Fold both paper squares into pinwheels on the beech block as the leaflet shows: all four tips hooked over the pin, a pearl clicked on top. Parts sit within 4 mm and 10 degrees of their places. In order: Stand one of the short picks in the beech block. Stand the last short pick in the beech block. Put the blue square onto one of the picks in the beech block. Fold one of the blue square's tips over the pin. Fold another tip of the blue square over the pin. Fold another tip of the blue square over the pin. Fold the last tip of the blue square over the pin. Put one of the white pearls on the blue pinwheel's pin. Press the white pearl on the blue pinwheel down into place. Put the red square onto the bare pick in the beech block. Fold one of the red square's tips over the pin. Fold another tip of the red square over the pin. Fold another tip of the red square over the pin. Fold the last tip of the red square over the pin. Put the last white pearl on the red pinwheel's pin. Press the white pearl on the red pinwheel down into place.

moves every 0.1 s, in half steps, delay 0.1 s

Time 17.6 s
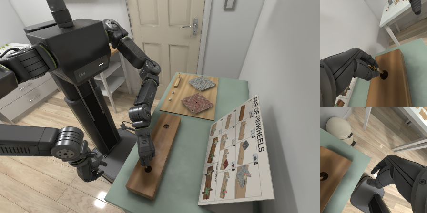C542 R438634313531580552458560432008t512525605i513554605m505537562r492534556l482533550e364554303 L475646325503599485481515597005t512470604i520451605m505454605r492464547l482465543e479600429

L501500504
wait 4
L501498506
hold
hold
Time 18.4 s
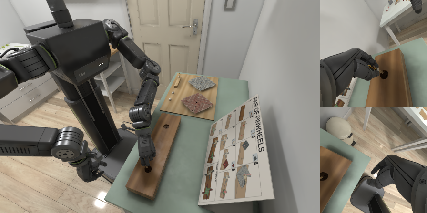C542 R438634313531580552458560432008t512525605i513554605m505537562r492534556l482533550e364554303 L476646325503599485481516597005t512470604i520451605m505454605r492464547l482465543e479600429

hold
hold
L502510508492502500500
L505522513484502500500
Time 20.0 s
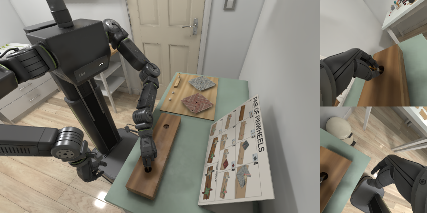C542 R438634313531580552458560432008t512525605i513554605m505537562r492534556l482533550e364554303 L476653327504597474482526595005t512470604i520451605m505453605r492464547l482465543e477606435

L502500491519500504500
L502500491517500502500
L499498494511500502500
hold
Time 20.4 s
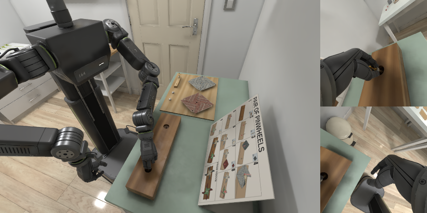C542 R438635313531580552458560432008t512525605i513554605m505537562r492534556l482533550e364554303 L477653325502599485481515597005t512470604i520451605m506453605r492464547l482465543e477602429

hold
hold
hold
L502502498511500502500e502470473
L502504491521500504500
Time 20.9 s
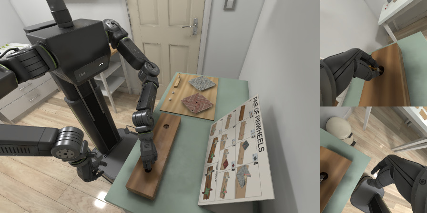C542 R438634313531580552458560432008t512525605i513554605m505537562r492534556l482533550e364554303 L476653325502599486481514597005t512470604i520451605m506453605r492464547l482465543e477600427

L504504491524500505500e491456449
L501506496517500504500e488472464
L500510500509500502500
L500514502
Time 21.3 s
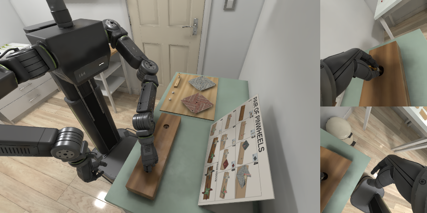C542 R437635313531580552458561432008t512525605i513554605m505537562r492534556l482533550e364554303 L477655324499600498481502598005t512470604i520451605m506453605r492464547l482465543e476595421

hold
hold
Lt503487495
L499500504
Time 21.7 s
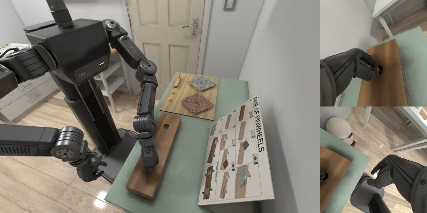C542 R438634313531580552458560432008t512525605i513554605m505537562r492534556l482533550e364554303 L477657324499600499481500598005t512470604i520451605m506453605r492464547l482465543e475595420

hold
L499498504t502490497i499507497m500503499
L498494502t500497499i500503499m500501499
L498490502t500501500i500499500m500499500
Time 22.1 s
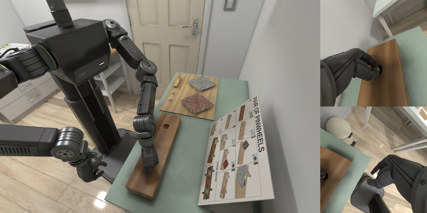C542 R438634313531580552458560432008t512525605i513554605m505537562r492534556l482533550e365554303 L477657324499600499481501598005t512470604i520451605m506453605r492464547l482465543e475595420

Lt500501500i499499500
Lt500502500i499498500m500498500
Lt500502500i499498500m500497500
Lt500505500i500495500m500492500r500501501l500500501
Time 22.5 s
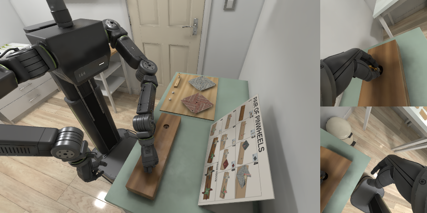C542 R438634313531580552458560432008t512525605i513554605m505537562r492534556l482533550e364554303 L477656324499600499481501598009t512472604i520449605m506452605r492464547l482465543e475595420

Lt500505500i500495500l501502502
Lt500503500r500502505l500502504
Li500499500r500501504l500501503
L499492504t501501500i500499500
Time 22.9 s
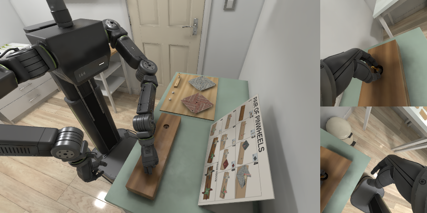C542 R438634313531580552458560432008t512525605i513554605m505537562r492534556l482533550e364554303 L477656324499600499481501598020t512477604i520444605m506444605r492465549l482467545e475595420

L499480504r500500502l501500501
L501464504l500500501
L500452502r500500502l500500501
L498448502l500500501
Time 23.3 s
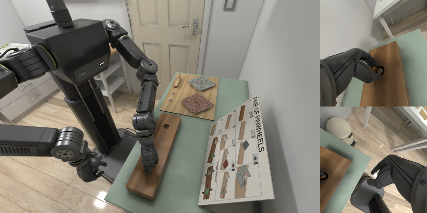C542 R438634313531580552458560432008t512525605i513554605m505537562r492534556l482533550e364554303 L477653324499600499481501598022t513478604i520443605m506444605r492466553l482467547e476594421

L498450502r500500502l500500501e518470498
L501456512l500500501
L508472537500498500500l500500501
L515486566500494500500r500500501l501500502
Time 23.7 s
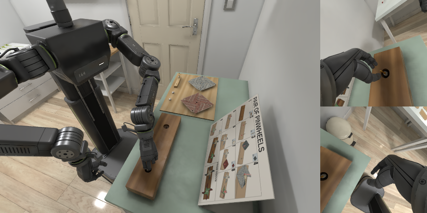C542 R438634313531580552458561432008t512525605i513554605m505537562r492534556l482533550e364554303 L477644325499600499481501598022t513478604i520443605m506444605r492466555l482467549e482589423

L524494599500492500500
L531496620500490500500
L536496635500490500500e556504623
L535496642502488502500
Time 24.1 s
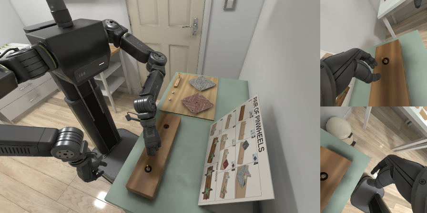C542 R438634313531580552458561432008t512525605i513554605m505537562r492534556l482533550e364554303 L482642342500600499476501597022t513478604i520443605m506444605r492466556l482467550e492591442

L536498644502488502500
L536498644502488502500
L536496646502490500500
L536496646502490502500e510478637
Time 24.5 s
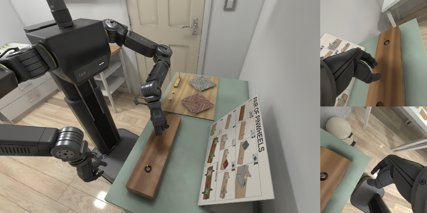C542 R438634313531580552458561432008t512525605i513554605m505537562r492534556l482533550e364554303 L488642364500600499470501595022t513478604i520443605m506444605r492466556l482467550e497591461

L536496646502488502500e500470639
L536496644502488502500e489464636
L536496644502488500500e479458636
L538496643502490500500
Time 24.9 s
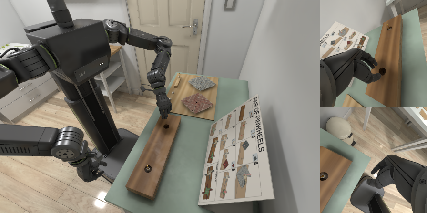C542 R438634313531580552458561432008t512525605i513554605m505537562r492534556l482533550e364554303 L495641393500600499462501593022t513478604i520443605m506444605r492466556l482467550e496585492

L538498645502488500500
L536498646500488502500
L536498644500488502500
L536496644502488500500
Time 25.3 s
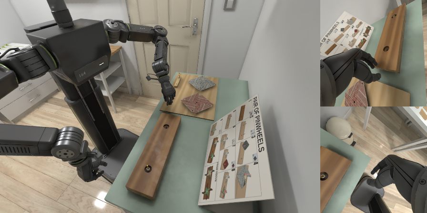C542 R438634313531580552458560432008t512525605i513554605m505537562r492534556l482533550e364554303 L502640419500600499456501590022t513478604i520443605m506444605r492466556l482467550e487575515

L537496641502488500500
L535496642502490500500
L535496642500490500500
L535494642500488500500
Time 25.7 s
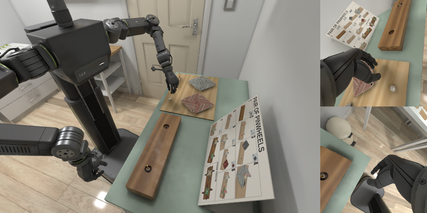C542 R438634313531580552458560432008t512525605i513554605m505537562r492534556l482533550e365554303 L509640444500600500450500586022t513478604i520443605m506444605r492466556l482467550e474562530

L535496642502488500500
L537494641502488500500
L537496641502488500500e448458526
L537494641500488500500e450474523
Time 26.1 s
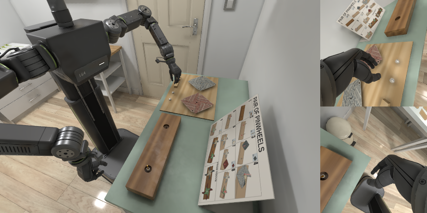C542 R438634313531580552458560432008t512525605i513554605m505537562r492534556l482533550e365554303 L515639470500600500444500583022t513478604i520443605m506444605r492466556l482467550e463552537

L537494641500488500500e448492524
L535496640500488500500
L534500636500490498500
L529512621502492498500
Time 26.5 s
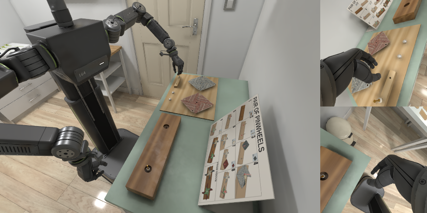C542 R438634313531580552458560432008t512525605i513554605m505537562r492534556l482533550e365554303 L521639492499600500438500578022t513478604i520443605m506444605r492466556l482467550e456551540

L521532586502494500500
L511542551502496500500
L505530521
hold
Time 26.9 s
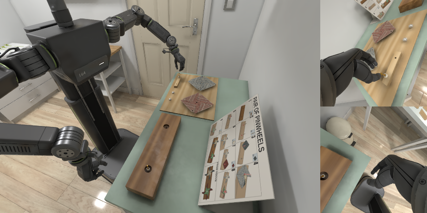C542 R438634313531580552458560432008t512525605i513554605m505537562r492534556l482533550e365554303 L526643509500600500435500576022t513478604i520443605m506444605r492466556l482467550e454555541

L498502500
hold
hold
hold
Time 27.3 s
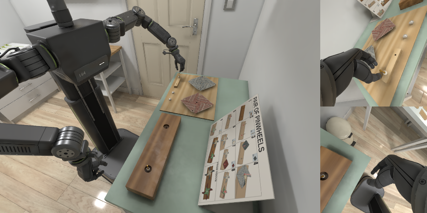C542 R438634313531580552458560432008t512525605i513554605m505537562r492534556l482533550e365554303 L526645510500600500434500575022t513478604i520443605m506444605r492466556l482467550e455556540

hold
hold
hold
L495498497
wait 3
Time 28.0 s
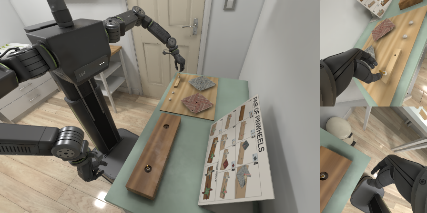C542 R438634313531580552458560432008t512525605i513554605m505537562r492534556l482533550e365554303 L526645510500600500434500575022t513478604i520443605m506444605r492466556l482467550e455556540

L499512496
L501526494
L501542496
L500550498500500500500
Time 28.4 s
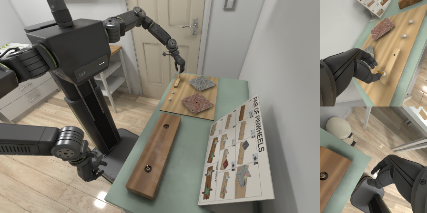C542 R438634313531580552458560432008t512525605i513554605m505537562r492534556l482533550e365554303 L526649509500600500434500575022t513478604i520443605m506444605r492466556l482467550e457558539

L500548498
L498540500
L498526500
L498514500
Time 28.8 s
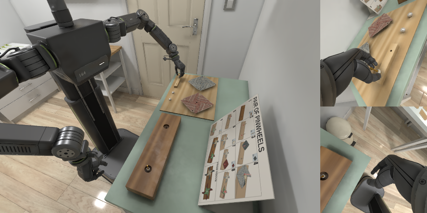C542 R438634313531580552458560432008t512525605i513554605m505537562r492534556l482533550e365554303 L526657509500600500434500575022t513478604i520443605m506444605r492466556l482467550e461561538

L498506500
hold
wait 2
Lt500498500i500503500m500503500
L498498500t500496500i500505500m500505500
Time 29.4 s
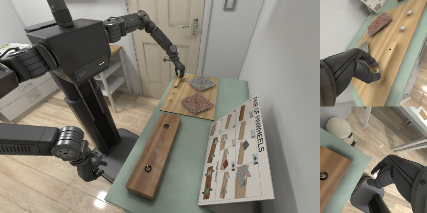C542 R438634313531580552458560432008t512525605i513554605m505537562r492534556l482533550e365554303 L526658509500600500434500575021t513478604i520444605m506444605r492466556l482467550e462562537

Lm500506500
Lt500496500i500505500m500506500
Lt500497500i500505500m500506500
Lt500496500i500505500m500506500
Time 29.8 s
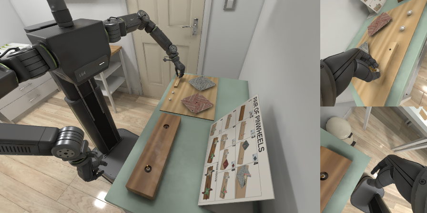C542 R438634313531580552458560432008t512525605i513554605m505537562r492534556l482533550e365554303 L526658509500600500434500575011t513474604i520450606m506451606r492466556l482467550e462562537

Lt500501500i500506500m499501499
Li500506500
Lt500498500i500504500m499503499
Lt500491498i500502499m500506499r500500499l500500499
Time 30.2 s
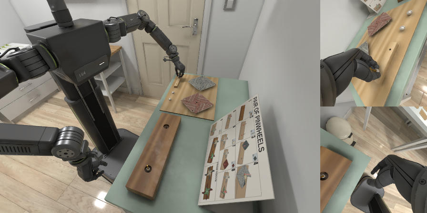C542 R438634313531580552458560432008t512525605i513554605m505537562r492534556l482533550e365554303 L526658509500600500434500575009t513475605i520455606m505452605r492466556l482467550e462562537

L498498500t501486496i499503498m500507498r500500497l500500498
hold
Li499504498m500508497l501500498
Lt500488497i499505498r500500498l501500498
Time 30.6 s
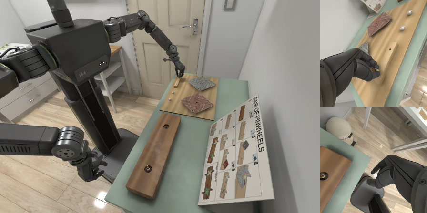C542 R438634313531580552458560432008t512525605i513554605m505537562r492534556l482533550e365554303 L526658509500600500434500575006t513472604i520455605m505453606r492466553l482467549e462562537

Lm499509496r500500498
Lt500487496r500500498l500500498
Lr500500498l500500498
Lr500500498
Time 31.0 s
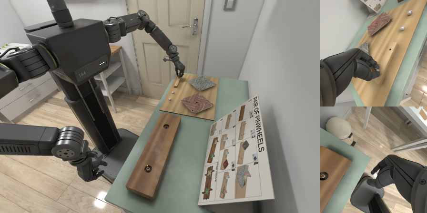C542 R438634313531580552458560432008t512525605i513554605m505537562r492534556l482533550e365554303 L526658509500600500434500575005t513472605i520455605m505453606r492466550l483467546e462562537

Lt500487496i498505498r500500498l500500498
Lt500486496r499499498
Lt501486495m500509495l500499499
Ll500499499
Li499506497m499510495r500499499
hold
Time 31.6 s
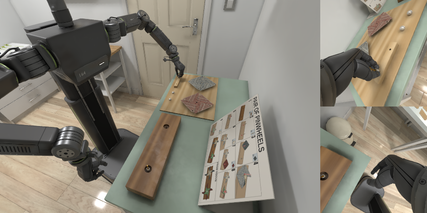C542 R438634313531580552458560432008t512525605i513554605m505537562r492534556l482533550e365554303 L526658509500600500434500575005t513472605i520455605m506453606r491465548l482466544e462562537

Lt500485495r500499499l500499499
Lr500499499
Lt500485495
hold
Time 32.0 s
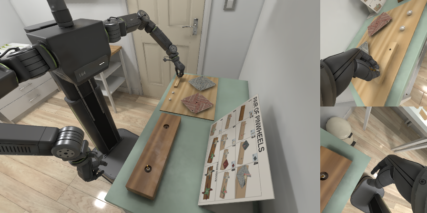C542 R438634313531580552458560432008t512525605i513554605m505537562r492534556l482533550e365554303 L526658509500600500434500575004t513472604i520456604m504453606r492464547l482465543e462562537

L498496500
L498488500
L498478500
L498466500
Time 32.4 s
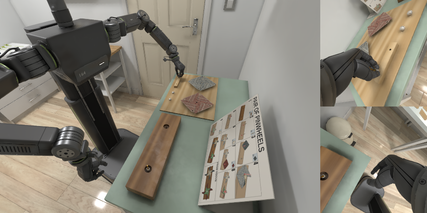C542 R438634313531580552458560432008t512525605i513554605m505537562r492534556l482533550e365554303 L526657509500600500434500575004t513471604i520456604m504453606r492464547l482465543e461561538

L498460500
L498456500
L497456497
L493454479
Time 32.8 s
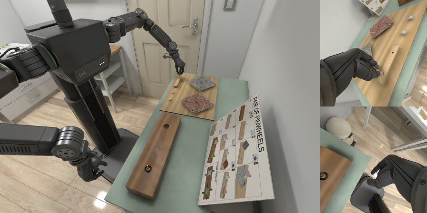C542 R438634313531580552458560432008t512525605i513554605m505537562r492534556l482533550e365554303 L526650509500600500434500575004t513471604i520456604m504453606r492464547l482465543e457558540

L486456456m500511495
L477458425498504500500
L471462398498508498500
L465474377496514499500
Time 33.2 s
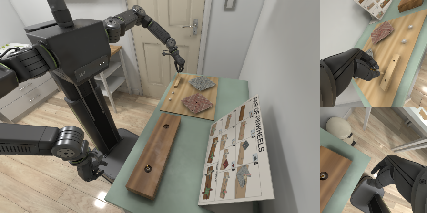C542 R438634313531580552458560432008t512525605i513554605m505537562r492534556l482533550e365554303 L524642500500600500435500576004t513471604i520456604m503453606r492464547l482465543e456553540

L462484365493518497500t499485495m501512494
L459492360493520497500
L459494360493520497500
L459496360493520497500
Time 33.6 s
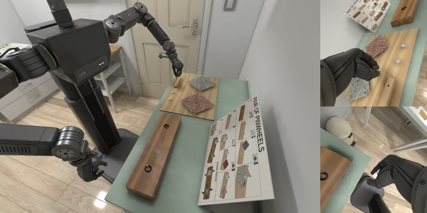C542 R438634313531580552458560432008t512525605i513554605m505537562r492534556l482533550e365554303 L518640479501600498443502582004t513471604i520456604m504453607r492464547l482465543e461551538

L459496360493520497500
L459496360493520497500
L461494361493520497500
L461494361493520497500
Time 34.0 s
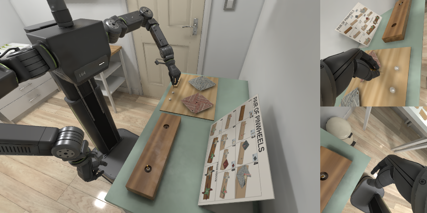C542 R438634313531580552458560432008t512525605i513554605m505537562r492534556l482533550e365554303 L510639450502600494455506589004t513471604i520457604m504453607r492464547l482465543e473561531

L459494361493520497500e568558436
L459496361493520497500e568560426
L462494363493520497500
L462496363493520497500
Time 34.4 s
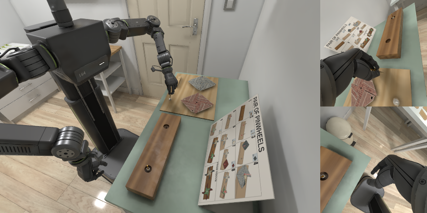C542 R438634313531580552458560432008t512525605i513554605m505537562r492534556l482533550e365554303 L504639425502599490467510594004t513471604i520457604m504453607r492464547l482465543e485572518

L462494363493520497500t499485494i499504499m500512493
L460496363493520497500
L465500368495518497500
L480516390495514497500
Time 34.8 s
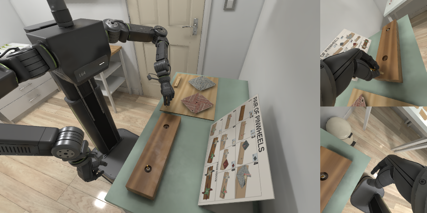C542 R438634313531580552458560432008t512525605i513554605m505537562r492534556l482533550e365554303 L497638400502599486479514597004t512471604i520457605m505452607r492464547l482465543e494583499

L498532416e519532418
L511542448498504498500
L514538470
L512526487
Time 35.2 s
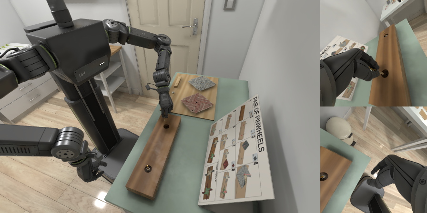C542 R438635313531580552458560432008t512525605i513554605m505537562r492534556l482533550e364554303 L496643385502599485484515598004t512471604i520457605m505452607r492464547l482465543e496587488

L505510497
hold
hold
hold
hold
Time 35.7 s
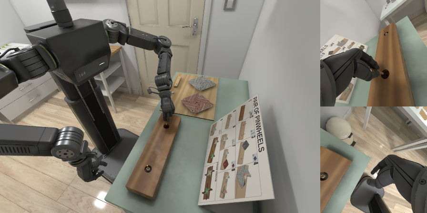C542 R438634313531580552458560432008t512525605i513554605m505537562r492534556l482533550e364554303 L498646384502599485484516597004t512471604i520457605m505452607r492464547l482465543e496588486

hold
hold
hold
L499500504
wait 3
L497510507487500495500
